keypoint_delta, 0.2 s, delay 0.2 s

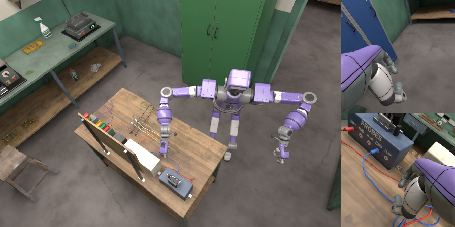R -147 1541 712, 11 99 -5, -33 -1 -95, 8, tips 17 31 106, 18 64 108, 6 43 74, -10 40 66. L 648 1484 621, -24 97 -6, -23 0 97, 11, tips 17 -28 106, 18 -66 108, 7 -43 74, -10 -40 66. Base. Camera 2427, -6 81 58, 100 8 0

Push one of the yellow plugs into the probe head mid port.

R501500500501499504498499495t500500499i500500500m500500500r500500500 L501500500498501504500501495t500501500i500500500m500499499r500500500 B510532417
